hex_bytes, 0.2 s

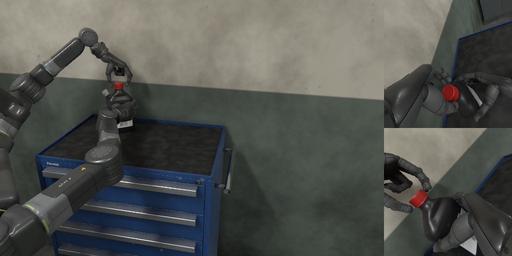R -308 450 1285, -46 14 88, 88 -1 47, 96, tips 15 -11 123, 21 111 120, 4 111 122, -12 110 120, -28 105 102. L -306 358 1292, -1 100 0, -92 0 -40, 48, tips 15 -15 124, 24 -78 125, 6 -78 125, -10 -40 66, -21 -39 59. Camera 1540, 1 40 92, 100 -2 0

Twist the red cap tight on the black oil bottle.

8027FC8018008008000B58008008008008008008008008008008008008008008007F97F88077F97FA32E7E7800800800800800800800800800800800800800800800
